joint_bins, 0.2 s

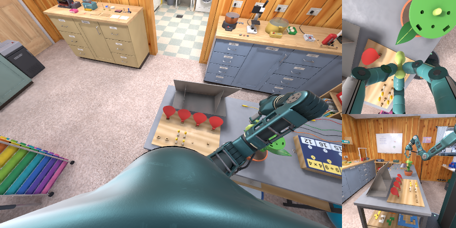R joints 57 42 105 27 -109 157, 387 -387 315, 4 -4 -100, -96 29 -5, 10, tips 0 -12 151, 13 8 151, -12 7 151. Torso joints 799. Base. Camera 99 2 819, 53 2 -85, 3 -100 0

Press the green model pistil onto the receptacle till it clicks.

139 149 98 125 133 125 42 128 128 128 128 128 128 128 128 128 128 128 128 128
